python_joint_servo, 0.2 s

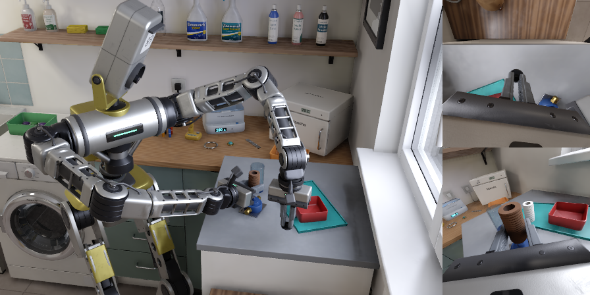R joints 80 -10 -106 72 6 18 -106, 341 317 88, -21 96 -21, 98 21 0, 33. L joints -58 145 35 80 126 -64 146, 519 289 67, 0 0 -100, -85 -53 0, 11. Torso joints 349. Base. Camera 1247 -472 851, -72 52 -46, 59 81 0
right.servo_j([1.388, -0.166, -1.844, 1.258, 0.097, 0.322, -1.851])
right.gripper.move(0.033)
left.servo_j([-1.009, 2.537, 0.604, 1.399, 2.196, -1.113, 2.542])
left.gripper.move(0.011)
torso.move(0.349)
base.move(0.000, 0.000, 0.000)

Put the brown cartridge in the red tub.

right.gripper.move(0.022)
left.servo_j([-1.075, 2.549, 0.599, 1.379, 2.180, -1.052, 2.543])
left.gripper.move(0.000)
